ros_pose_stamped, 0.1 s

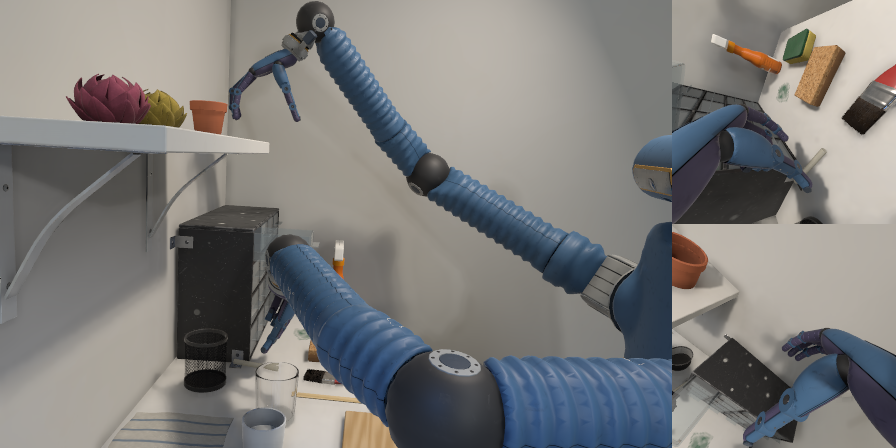R 854 -327 1393, 0 0 -100, 100 0 0, 116, tips 15 -27 139, 23 111 142, 6 111 142, -11 111 137. L 800 -187 918, 34 -7 -94, 20 98 0, 42, tips 15 -1 143, 15 -81 142, 6 -35 79, -9 -31 70. Camera 671 797 1315, 1 -99 -14, -100 -2 6
right_pose: {position: {x: 0.8538, y: -0.3273, z: 1.3931}, orientation: {x: -0.707, y: -0.707, z: 0.000, w: 0.001}}
right_gripper: {position: 0.1162}
right_thumb: {thumb_x: 0.0151, thumb_y: -0.0270, thumb_z: 0.1387}
right_index: {index_x: 0.0230, index_y: 0.1107, index_z: 0.1422}
right_middle: {middle_x: 0.0060, middle_y: 0.1110, middle_z: 0.1421}
right_ring: {ring_x: -0.0105, ring_y: 0.1115, ring_z: 0.1375}
left_pose: {position: {x: 0.7996, y: -0.1868, z: 0.9177}, orientation: {x: 0.097, y: 0.980, z: -0.016, w: 0.173}}
left_gripper: {position: 0.0416}
left_thumb: {thumb_x: 0.0146, thumb_y: -0.0013, thumb_z: 0.1429}
left_index: {index_x: 0.0145, index_y: -0.0811, index_z: 0.1423}
left_middle: {middle_x: 0.0065, middle_y: -0.0346, middle_z: 0.0792}
left_ring: {ring_x: -0.0089, ring_y: -0.0315, ring_z: 0.0703}

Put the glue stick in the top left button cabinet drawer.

right_pose: {position: {x: 0.8537, y: -0.3275, z: 1.3931}, orientation: {x: -0.707, y: -0.707, z: 0.000, w: 0.000}}
left_pose: {position: {x: 0.7998, y: -0.1876, z: 0.9166}, orientation: {x: 0.097, y: 0.980, z: -0.016, w: 0.173}}
left_gripper: {position: 0.0387}
left_thumb: {thumb_x: 0.0146, thumb_y: -0.0033, thumb_z: 0.1429}
left_index: {index_x: 0.0146, index_y: -0.0781, index_z: 0.1423}
left_middle: {middle_x: 0.0065, middle_y: -0.0342, middle_z: 0.0800}
left_ring: {ring_x: -0.0088, ring_y: -0.0317, ring_z: 0.0698}
